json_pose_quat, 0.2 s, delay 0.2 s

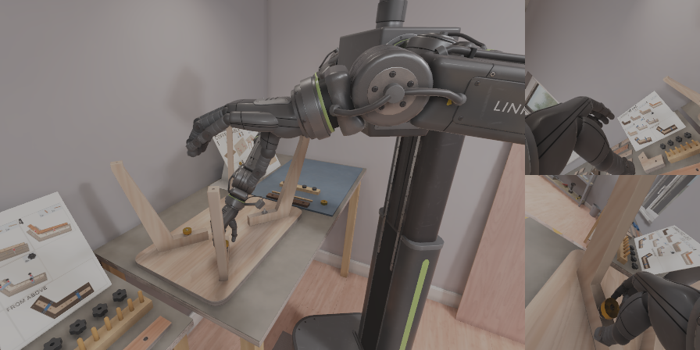R 467 2 72, 0 -1 -100, 79 61 0, 30, tips 12 10 105, 12 68 105, 5 37 62, -8 33 55, -18 33 50. L 418 383 478, 50 -15 -85, -81 26 -52, 67, tips 12 1 105, 17 -79 106, 3 -79 105, -11 -79 102, -23 -80 90. Base. Camera 394 726 605, -6 -92 -39, -100 7 -1
{"right": {"position": [0.467, 0.002, 0.072], "rotation": [0.001, 0.443, 0.897, -0.003], "gripper": 0.030, "thumb": [0.012, 0.010, 0.105], "index": [0.012, 0.068, 0.105], "middle": [0.005, 0.037, 0.062], "ring": [-0.008, 0.033, 0.055], "little": [-0.018, 0.033, 0.050]}, "left": {"position": [0.418, 0.383, 0.478], "rotation": [0.162, -0.569, 0.777, -0.217], "gripper": 0.067, "thumb": [0.012, 0.001, 0.105], "index": [0.017, -0.079, 0.106], "middle": [0.003, -0.079, 0.105], "ring": [-0.011, -0.079, 0.102], "little": [-0.023, -0.080, 0.090]}, "base": [0.000, 0.000, 0.000]}

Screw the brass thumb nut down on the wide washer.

{"right": {"position": [0.465, -0.004, 0.073], "ring": [-0.008, 0.033, 0.056]}}
